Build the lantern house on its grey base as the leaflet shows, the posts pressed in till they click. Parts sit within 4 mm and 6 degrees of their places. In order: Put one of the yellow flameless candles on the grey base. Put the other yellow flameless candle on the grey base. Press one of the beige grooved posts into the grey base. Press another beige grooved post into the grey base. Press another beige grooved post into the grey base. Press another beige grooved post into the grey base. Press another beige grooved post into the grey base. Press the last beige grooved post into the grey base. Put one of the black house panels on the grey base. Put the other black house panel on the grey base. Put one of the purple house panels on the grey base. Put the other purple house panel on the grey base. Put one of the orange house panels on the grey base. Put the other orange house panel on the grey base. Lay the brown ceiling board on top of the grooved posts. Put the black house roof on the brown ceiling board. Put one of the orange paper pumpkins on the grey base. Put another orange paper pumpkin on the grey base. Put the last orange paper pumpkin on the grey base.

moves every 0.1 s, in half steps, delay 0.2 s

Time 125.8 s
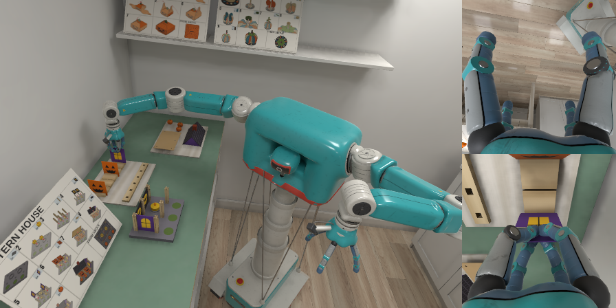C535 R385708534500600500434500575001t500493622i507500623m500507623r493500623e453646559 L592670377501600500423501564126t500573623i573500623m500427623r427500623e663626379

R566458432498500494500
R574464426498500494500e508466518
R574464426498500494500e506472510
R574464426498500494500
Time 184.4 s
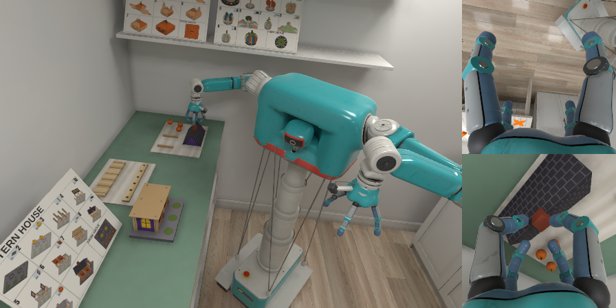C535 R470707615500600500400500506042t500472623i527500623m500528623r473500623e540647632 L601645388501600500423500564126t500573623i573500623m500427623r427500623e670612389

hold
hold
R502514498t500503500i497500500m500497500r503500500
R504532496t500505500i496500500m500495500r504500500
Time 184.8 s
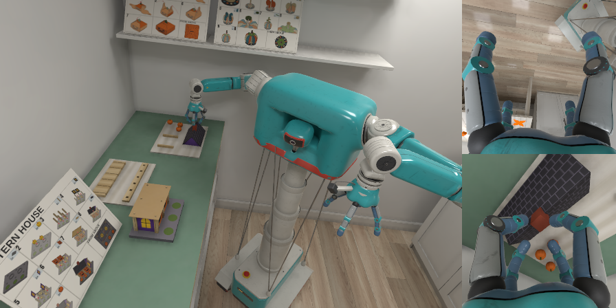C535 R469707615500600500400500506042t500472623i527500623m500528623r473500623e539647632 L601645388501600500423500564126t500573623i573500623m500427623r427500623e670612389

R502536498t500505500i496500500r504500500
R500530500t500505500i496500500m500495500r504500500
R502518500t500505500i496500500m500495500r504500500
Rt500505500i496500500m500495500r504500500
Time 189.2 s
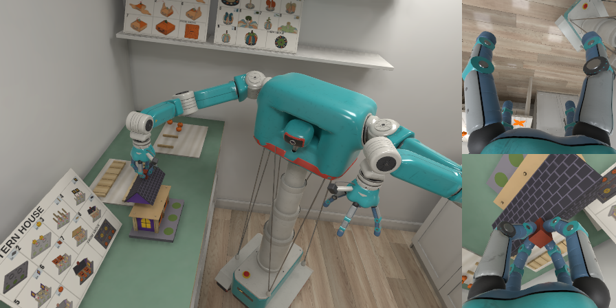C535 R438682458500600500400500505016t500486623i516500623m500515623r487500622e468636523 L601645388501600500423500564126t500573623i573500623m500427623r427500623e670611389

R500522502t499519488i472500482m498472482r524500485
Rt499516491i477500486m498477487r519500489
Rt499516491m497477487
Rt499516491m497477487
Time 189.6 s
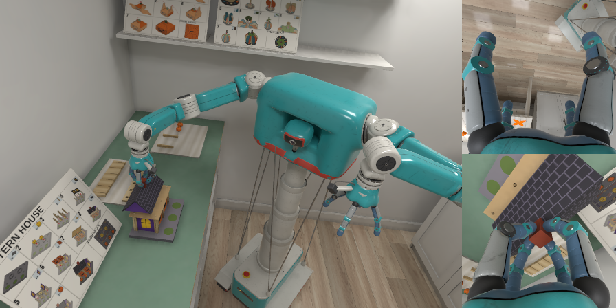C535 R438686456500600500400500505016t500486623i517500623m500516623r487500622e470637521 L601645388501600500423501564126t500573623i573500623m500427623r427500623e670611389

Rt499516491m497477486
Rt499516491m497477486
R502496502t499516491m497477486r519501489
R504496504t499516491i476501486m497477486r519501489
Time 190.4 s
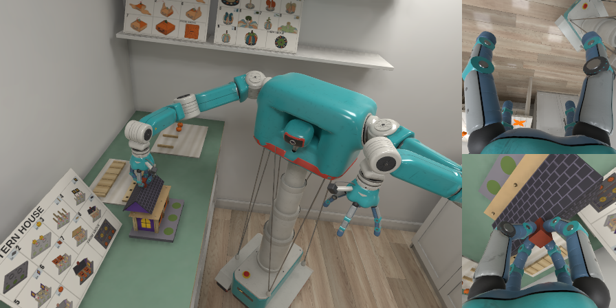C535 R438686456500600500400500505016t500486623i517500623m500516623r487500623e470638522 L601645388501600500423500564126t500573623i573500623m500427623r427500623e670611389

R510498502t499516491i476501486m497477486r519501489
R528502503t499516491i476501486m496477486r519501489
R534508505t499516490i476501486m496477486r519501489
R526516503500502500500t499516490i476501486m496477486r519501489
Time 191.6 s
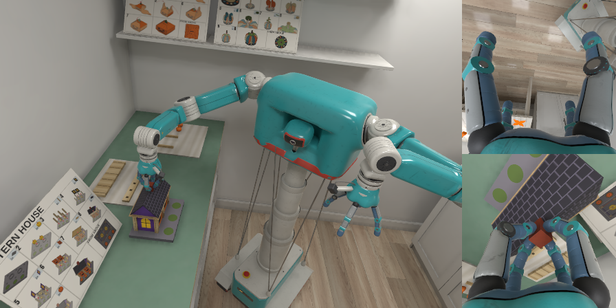C535 R444691456500600500400500506016t500486623i516500623m500515623r487500622e470642525 L601645388501600500423500564126t500573623i573500623m500427623r427500623e670611389

Rt500499500i500500501m500500501r500500501
Rt500498500i501500500m500501500r498500500
Rt500497500i502500500m500502500r497500500
R500502502500500500500t500497499i503500499m500503499r496500499
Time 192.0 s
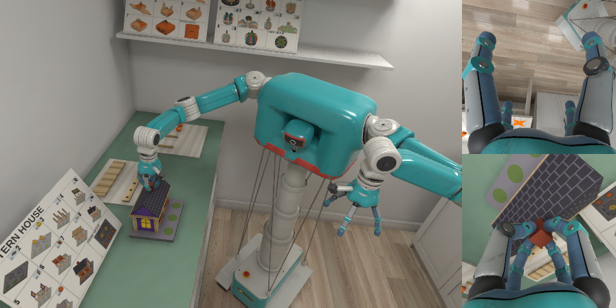C535 R445691456500600499400500506019t500484623i518500624m500517624r486500623e470642524 L601645388501600500423500564126t500573623i573500623m500427623r427500623e670611389

Rt500492500i508500500m500508500r490500500
Rt500486501i517500500m500515500r484500501
Rt500488501i518500500m500512500r484500501
Ri516500499r485500500
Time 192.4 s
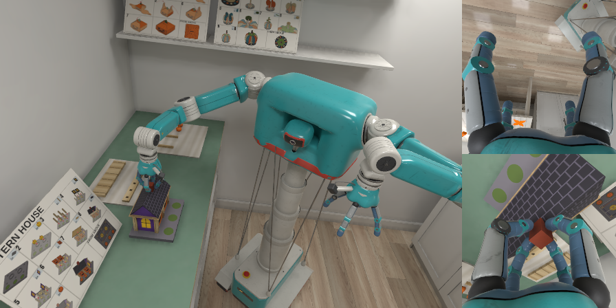C535 R444692456500600500400500506035t500476623i525500623m500524623r478500622e470642525 L601645388501600500423500564126t500573623i573500623m500427623r427500623e670611389

Ri503500500r488500500
R502498502i497500500m500501500r491500500
Rt500499500i494500501
R502486502r497500501
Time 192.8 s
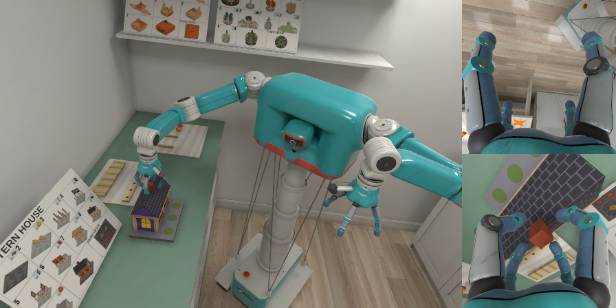C535 R444692456500600500400500506050t500469623i536500623m500532623r464500622e470642525 L601645388501600500423500564126t500573623i573500623m500427623r427500623e670611389

R500466502r499500501
R500452510498506500500r504500501e492490510
R501454526498516500500r506500500e491500528
R501470544498526500500e487506544
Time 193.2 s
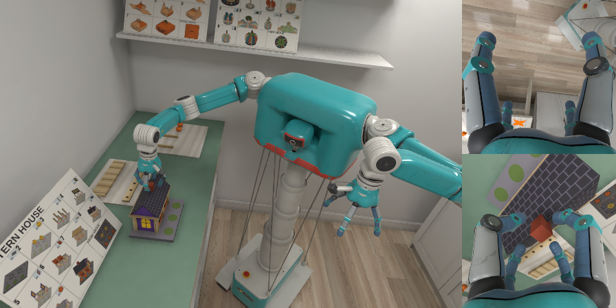C535 R445686457500600499400500507050t500468623i532500623m500532623r463500623e469640526 L601645388501600500423500564126t500573623i573500623m500427623r427500623e670612389

R499488554498534500500
R501502558498538500500r502500500
R501506558496538498500
R501506558496538498500
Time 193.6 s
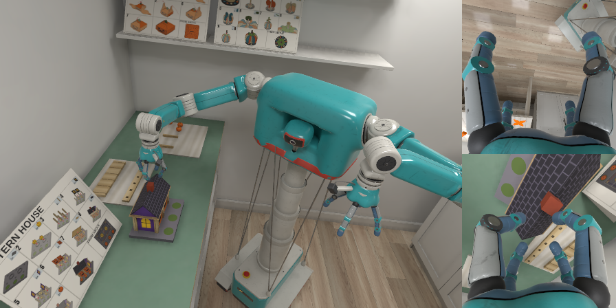C535 R444683467499600498405500530050t500468623i532500623m500532623r467500623e466643537 L601645388501600500423500564126t500573623i573500623m500427623r427500623e670612389

R501506558498536498500
R501506558498536498500
R501506556496538498500
R501508558496538498500
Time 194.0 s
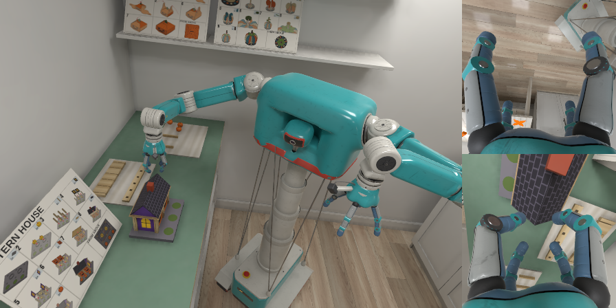C535 R444685479499600495417502555050t500468623i532500623m500532623r468500623e465645550 L601645388501600500423500564126t500573623i573500623m500427623r427500623e670612389

R499508558498536498500
R499506558498536498500
R501506558498538498500e511508558
R501506558498538496500e513508558
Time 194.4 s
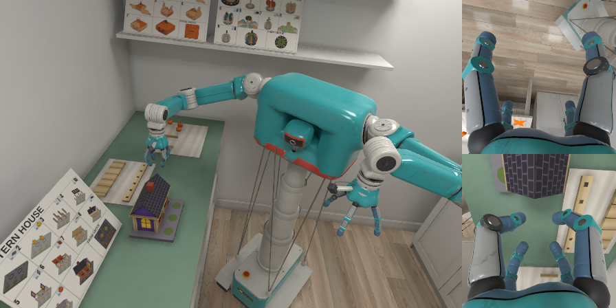C535 R444687492499600493435504576050t500468623i532500623m500532623r468500623e466647563 L601645388501600500423500564126t500573623i573500623m500427623r427500623e670612389

R501506560496538496500e515504558
R501506558496536496500
R501506558498536496500
R501506558498538496500
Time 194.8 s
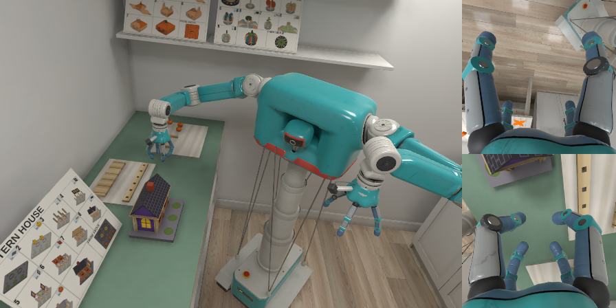C535 R445689504499600491459508591050t500468623i532500623m500532623r468500623e470648576 L601645388501600500423500564126t500573623i573500623m500427623r427500623e670611389

R499506556496538498500
R499508558496536498500
R501506558498536496500
R501506558498536494500
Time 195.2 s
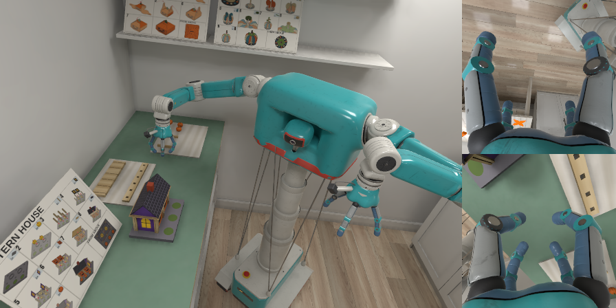C535 R444691516498599489486511598050t500468623i532500623m500532623r468500623e474646588 L601645388501600500423500564126t500573623i573500623m500427623r427500623e670611389

R501506556498536496500e527500545
R501508558496538496500
R501508558496538494500
R499506558496536494500
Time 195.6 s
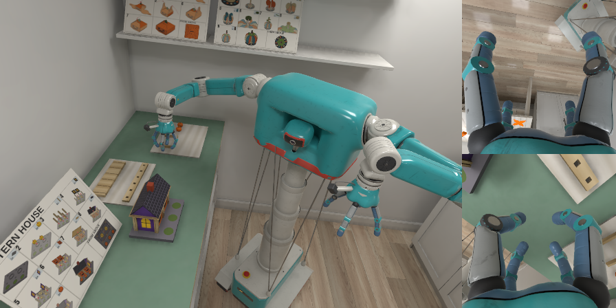C535 R444693528498599487514513598050t500468623i532500623m500532623r468500623e480645599 L601645388501600500423500564126t500573623i573500623m500427623r427500623e670612389

R499506558498536496500
R501504546498528496500
R501502522500514498500
hold
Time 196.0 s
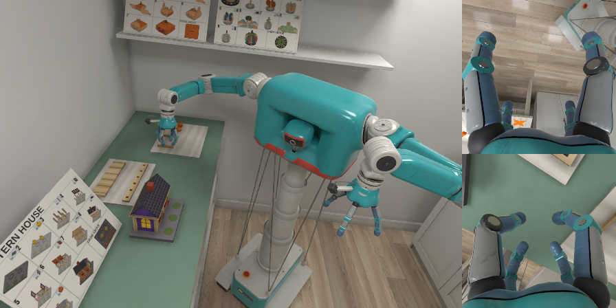C535 R444694540498599485539514591050t500468623i532500623m500532623r468500623e487645607 L601645388501600500423500564126t500573623i573500623m500427623r427500623e670612389

hold
R502496500500500500500
hold
hold
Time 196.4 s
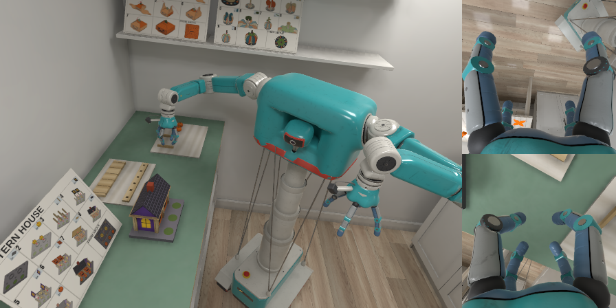C535 R444695540498599486540514590050t500468623i532500623m500532623r468500623e487645607 L601645388501600500423500564126t500573623i573500623m500427623r427500623e670612389

R501502524498514498500
R499506548496530496500
R501508560496538494500
R501506560498538494500
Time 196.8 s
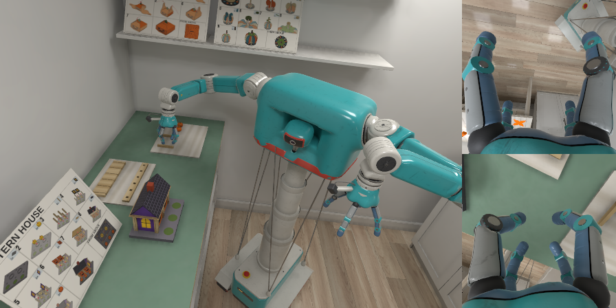C535 R444695545498599484550515585050t500468623i532500623m500532623r468500623e490645611 L601645388501600500423500564126t500573623i573500623m500427623r427500623e670612389

R501506556498536494500
R499508556496536494500
R499508558496538492500
R501506558496538492500
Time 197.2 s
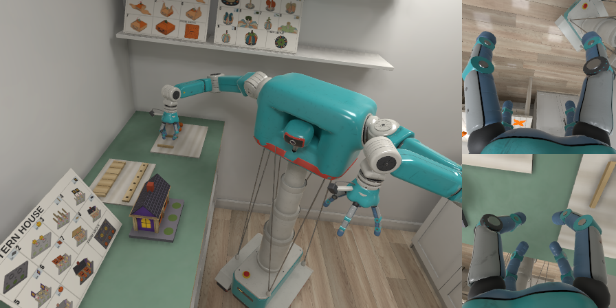C535 R444697557498598482572514568050t500468623i532500623m500532623r468500623e498647617 L601645388501600500423500564126t500573623i573500623m500427623r427500623e670612389

R501506558498536494500
R501508558498536494500
R499508558498536492500
R501506556496536492500
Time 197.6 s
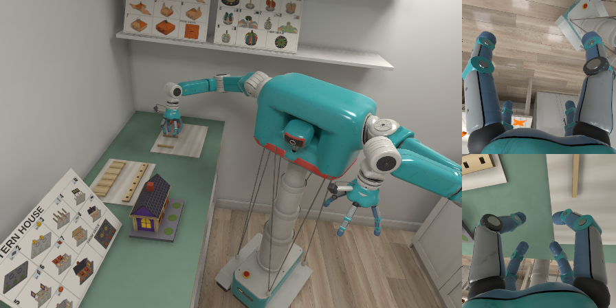C535 R444699570498598480589511545050t500468623i532500623m500532623r468500623e505648621 L601645388501600500423500564126t500573623i573500623m500427623r427500623e670612389

R499506558496536492500e528512509
R501508558498536492500
R501508556498536492500
R501506558496538492500
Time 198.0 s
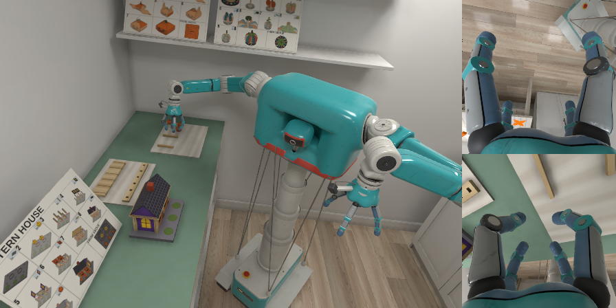C535 R444701582498598478598506519050t500468623i532500623m500532623r468500623e511650623 L601645388501600500423500564126t500573623i573500623m500427623r427500623e670611389

R501506556496536492500
R501506556498536492500
R499506556498536492500
R499508558496536490500
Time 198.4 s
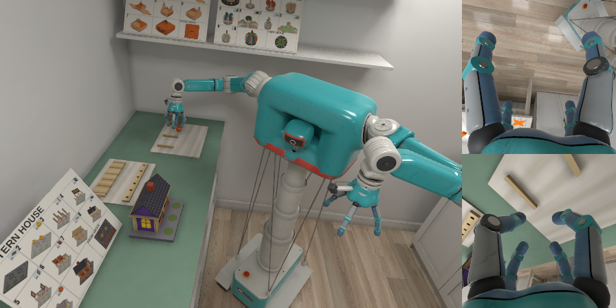C535 R444703594498597476600500492050t500468623i532500623m500532623r468500623e516650625 L601645388501600500423500564126t500573623i573500623m500427623r427500623e670611389

R501508558496536490500
R501508558496536492500
R501506558498536492500
R501506556498536490500
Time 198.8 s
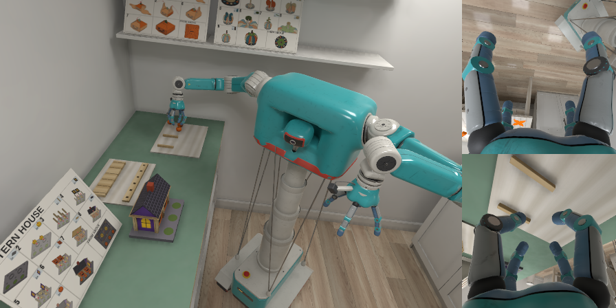C535 R444705606497597474594493465050t500468623i532500623m500532623r468500623e518650626 L601645388501600500423500564126t500573623i573500623m500427623r427500623e670611389

R499506556496536490500
R499508556496536490500
R499508556496536490500e492504496
R499512554498534490500e488506492
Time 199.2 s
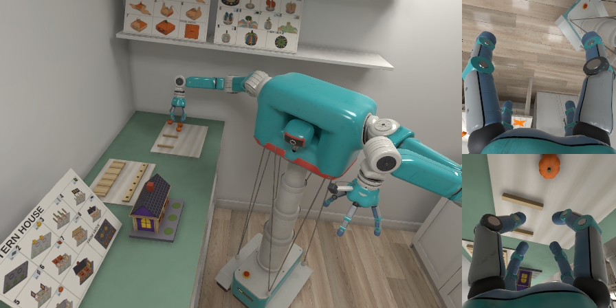C535 R445707619497596472580485442050t500468623i532500623m500532623r468500623e518650626 L601645388501600500423500564126t500573623i573500623m500427623r427500623e670611389

R501538546498528492500
R501564532498520494500
R500566518
R500548506
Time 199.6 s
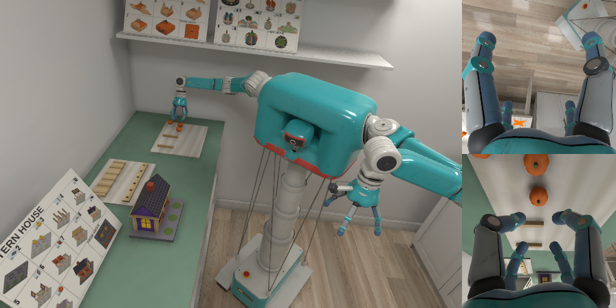C535 R445715628497595470565479427050t500468623i532500623m500532623r468500623e514653623 L602645388501600500423500564126t500573623i573500623m500427623r427500623e670611389

R500524500502500500500
hold
hold
hold
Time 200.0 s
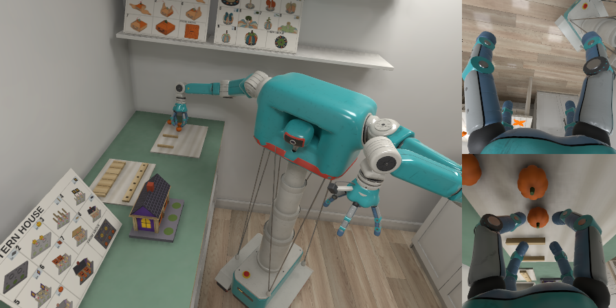C535 R444722629497596471564479426050t500468623i532500623m500532623r468500623e513655621 L601645388501600500423500564126t500573623i573500623m500427623r427500623e670611389

hold
hold
R500500500
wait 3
R500514498t500506500i494500500m500495500r505500500
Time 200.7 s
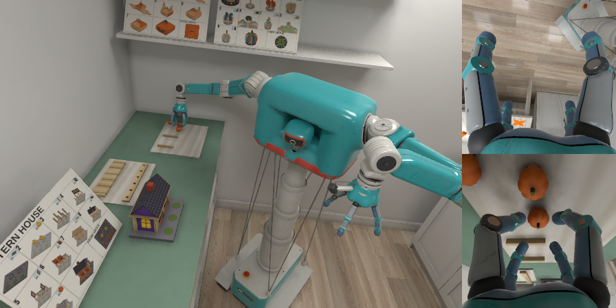C535 R444722629497596471564479426050t500468623i532500623m500532623r468500623e513655621 L601645388501600500423500564126t500573623i573500623m500427623r427500623e670611389

R500532496
R500538498t500506500i494500500m500495500r505500500
R500532500t500506500i494500500m500495500r505500500
R502518500t500506500i494500500m500495500r505500500
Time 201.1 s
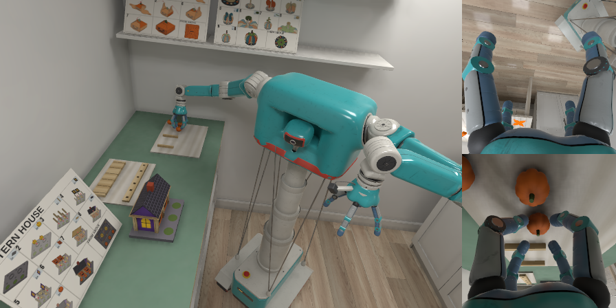C535 R444728628497596471564479426040t500474623i527500623m500527623r472500623e511658619 L601645388501600500423500564126t500573623i573500623m500427623r427500623e670611389

Rt500506500i494500500m500495500r505500500
R502504500t500505500i495500500m500495500r505500500
Rt500500499i499500500m500499500r505500500
Rt500504498i494500497m500493497r506500497
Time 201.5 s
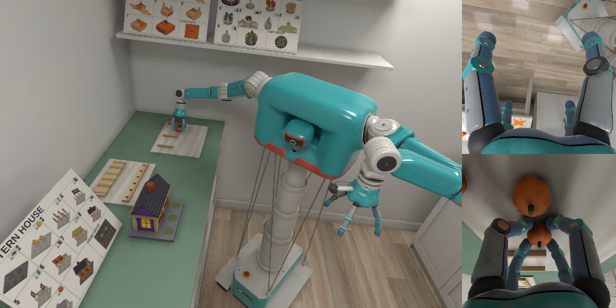C535 R444730628497596471564480426030t500480624i521500624m500524624r477500624e510658618 L602645388501600500423500564126t500573623i573500623m500427623r427500623e670611389

Rt500508496i488500494m500487494r512500494
Rt500512495i483500492m500482492r517500492
R502498500
R502480500
R502460498500498500500t500508496i487500494m500486494r513500494
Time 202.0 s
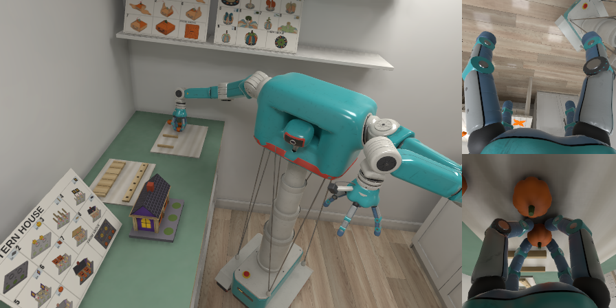C535 R444730628497596471564480426027t500482622i520500622m500522623r479500623e510658618 L602645388501600500423500564126t500573623i573500623m500427623r427500623e670611389

R504452484500488504500t500507498i489500496m500488496r510500496e526490517
R507458468502478510500e536500517
R511472454502470512500t500507497
R513484448502466512500m500488495
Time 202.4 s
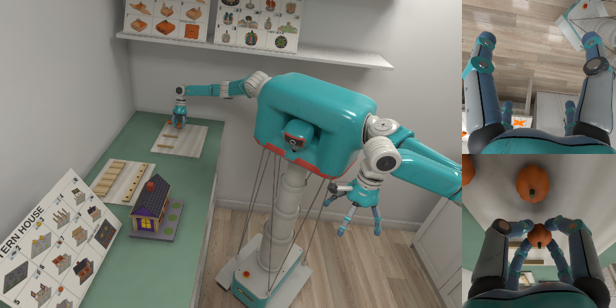C535 R445723626497596471569481430028t500481623i520500623m500522623r479500623e516657622 L601645388501600500423501564126t500573623i573500623m500427623r427500623e670612389

R513492448504464512500
R513492448504464512500
R513492446504464512500
R513492448504464512500
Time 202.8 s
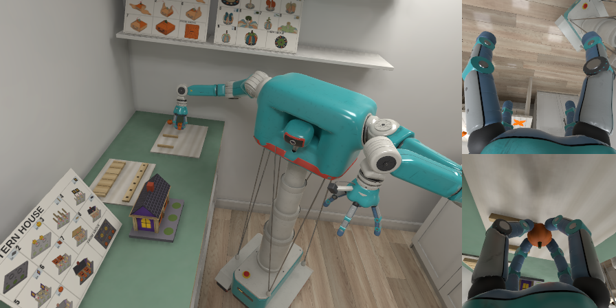C535 R447720615495596473585490449028t500481623i520500623m500522623r479500623e522657624 L601645388501600500423501564126t500573623i573500623m500427623r427500623e670612389

R513492448504464512500
R513490448504464512500
R513490448504464512500
R513492448504464510500
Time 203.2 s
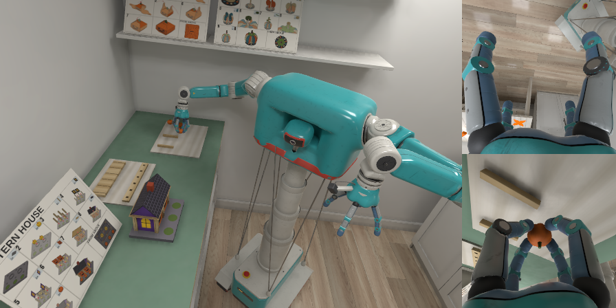C535 R450718603493597475596500473028t500481623i520500623m500522623r479500623e525657625 L601645388501600500423501564126t500573623i573500623m500427623r427500623e670612389

R511492448504464510500
R511492448504464512500
R513490446504464512500e500504498
R513490448506464510500e496504496
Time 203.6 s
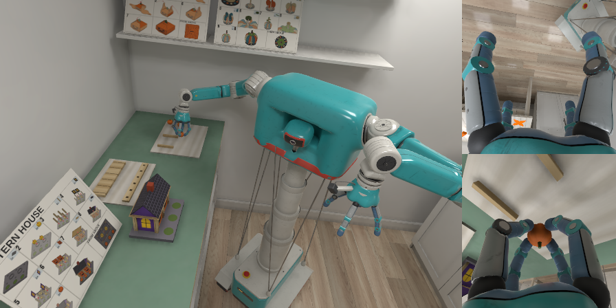C535 R452717592492597477600508500028t500481623i520500623m500522623r479500623e525656626 L601645388501600500423501564126t500573623i573500623m500427623r427500623e670612389

R513492448506464510500
R511492446506462510500
R513492446506464510500
R513490448504464510500
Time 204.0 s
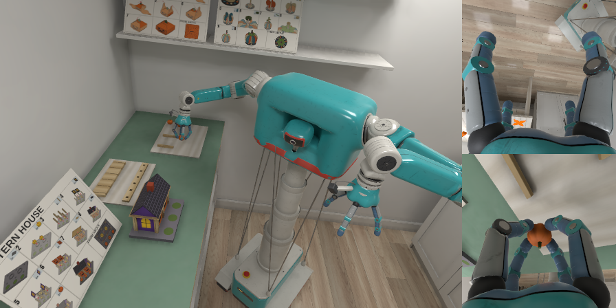C535 R455716581491597479595515528028t500481623i520500623m500522623r479500623e524657625 L601645388501600500423501564126t500573623i573500623m500427623r427500623e670611389

R513490448506464510500
R513490448506464510500
R513492448506464510500
R513492448506464510500
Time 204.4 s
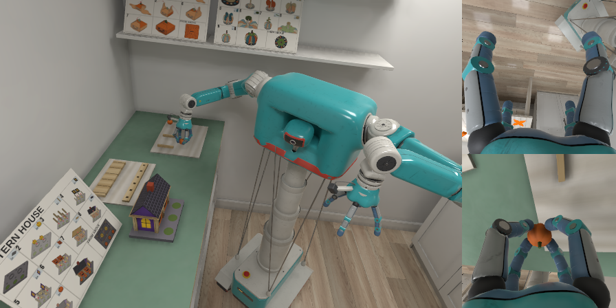C535 R458714569489597481582520553028t500481623i520500623m500522623r479500623e520655624 L601645388501600500423501564126t500573623i573500623m500427623r427500623e670611389

R513492448506464508500
R513490448506464508500
R511490446508462508500
R511492446508464510500
